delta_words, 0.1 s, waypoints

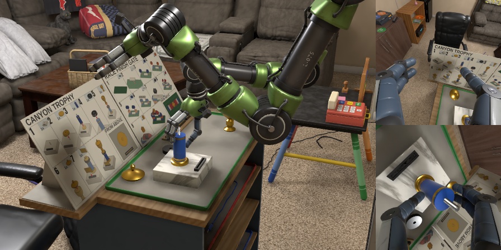R -32 689 1414, -42 85 -31, -70 -52 -49, 54, tips 0 -36 146, 12 35 147, -12 35 147. L -220 386 1239, -80 57 17, 20 0 98, 87, tips 0 53 146, 12 -51 147, -12 -52 147. Base. Camera 1614, 0 41 91, 100 1 0

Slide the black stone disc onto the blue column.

R away 1 ccw 23t500501499i500501500m500500500 L right 0 open 1t500500500i500500500m500500500 B500500500
